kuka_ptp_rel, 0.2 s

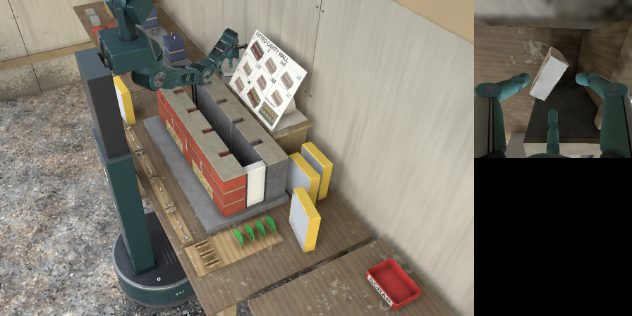R joints -29 57 57 21 -80 150, 600 336 1003, 0 -1 -100, -47 -89 1, 85, tips 0 -51 153, 44 26 153, -44 25 153. Torso joints 681. Base. Camera -283 -1455 2245, 33 65 -68, 89 -46 0

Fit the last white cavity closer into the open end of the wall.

PTP_REL {A1 0.38, A2 -1.36, A3 -2.11, A4 0.78, A5 3.48, A6 -0.94}
GRIP(85.1)
